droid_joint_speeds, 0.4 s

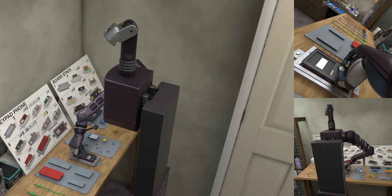R joints 37 42 -88 91 94 -37 -59, 303 -63 877, -19 6 -98, 0 100 6, 8, tips 15 24 91, 15 52 92, 5 37 58, -8 34 52, -18 33 47. Torso joints 876. Base. Camera -373 1086 2077, 25 -81 -53, -93 -34 9

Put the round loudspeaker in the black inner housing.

[0.01, 0.00, 0.00, 0.00, 0.00, -0.01, 0.00, 0.94, 0.000, 0.000, 0.000, 0.000, 0.000, 0.000, 0.000, 0.000, 0.000, 0.000, 0.000, 0.000, 0.000, 0.000, 0.000, 0.000, 0.000, 0.000, 0.000]
